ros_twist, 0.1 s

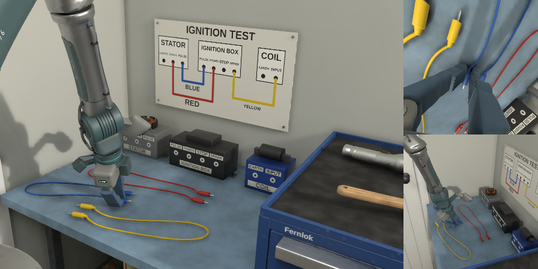R 524 184 811, 30 17 -94, 81 47 34, 10. Base. Camera -113 -529 1351, 76 54 -36, 59 -81 3

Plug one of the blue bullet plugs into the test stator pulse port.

twist: {linear: {x: 0.000, y: 0.000, z: 0.000}, angular: {x: 0.00, y: 0.00, z: 0.00}}
gripper: {position: 0.005}
cmd_vel: {linear: {x: 0.000, y: 0.000}, angular: {z: 0.00}}
